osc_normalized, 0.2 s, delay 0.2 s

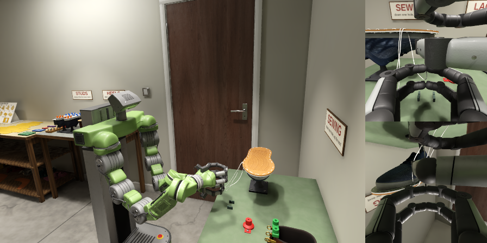R 672 -126 980, 48 88 0, -88 48 0, 0, tips 18 -6 131, 18 6 131, -18 5 131, -18 -6 131. L 678 -127 901, 100 7 -1, 7 -100 -2, 0, tips 19 7 131, 18 -7 131, -18 -7 131, -18 7 131. Base. Camera 890 -1037 1444, -40 89 -24, 92 40 -5

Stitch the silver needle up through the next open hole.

[0.000, 0.000, 0.000, 0.000, 0.000, 0.000, 1.00, 0.000, 0.000, 0.000, 0.000, 0.008, 0.007, 0.000, 0.000, 0.000, 0.000, 0.000, 0.000, -0.005, 0.001, 0.000, 0.000, 0.000, 0.000, 1.00, 0.000, -0.005, -0.006, 0.000, 0.009, -0.005, 0.000, 0.008, -0.005, 0.000, -0.008, -0.005, 0.000, 0.000, 0.000]
